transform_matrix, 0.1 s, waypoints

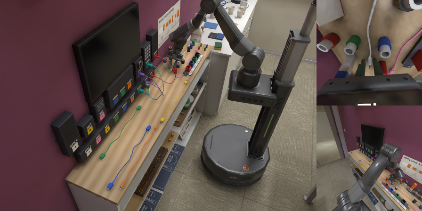R 603 -88 19, 18 41 -89, -98 9 -16, 22. Base. Camera 284 1505 1113, 19 -72 -67, -97 -25 0
matrix: -0.020 -0.983 0.181 0.603 -0.908 0.093 0.409 -0.088 -0.419 -0.156 -0.894 0.019; gripper: 0.022
base: 0.000 0.000 0.000

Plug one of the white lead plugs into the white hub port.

matrix: -0.020 -0.983 0.181 0.602 -0.908 0.093 0.409 -0.088 -0.419 -0.156 -0.895 0.019; gripper: 0.000
